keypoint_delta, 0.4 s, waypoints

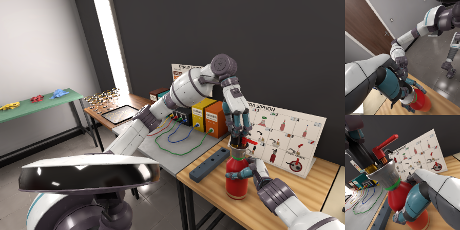R 215 588 626, -56 50 65, 76 0 65, 85, tips 22 5 153, 30 109 154, 6 111 155. L 196 386 615, 1 100 -1, -26 1 96, 22, tips 23 -34 153, 30 -75 154, 5 -78 154. Base. Camera 1577, -5 43 90, 99 11 0

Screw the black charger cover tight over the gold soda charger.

R500501499510497510488498491t500531498i501481500m500489499 L502500499518500487477501516t499481495i499512496m501506497 B500500500
